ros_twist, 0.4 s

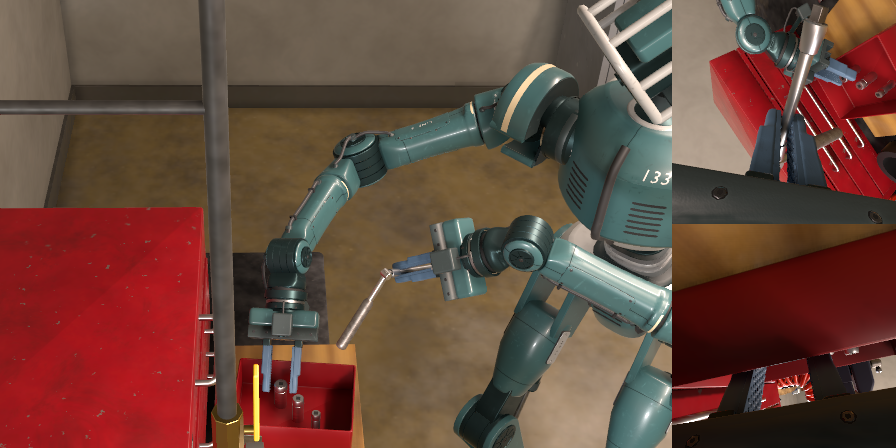R 658 -247 61, 58 47 -66, -62 79 2, 32. L 529 -119 307, 27 -78 -57, 38 63 -68, 7. Camera 1530 587 1426, -58 -49 -65, -67 74 4

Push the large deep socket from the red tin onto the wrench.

right_twist: {linear: {x: 0.000, y: -0.001, z: 0.000}, angular: {x: 0.00, y: 0.00, z: 0.00}}
right_gripper: {position: 0.000}
left_twist: {linear: {x: 0.000, y: 0.000, z: 0.000}, angular: {x: 0.00, y: 0.00, z: 0.00}}
left_gripper: {position: 0.000}
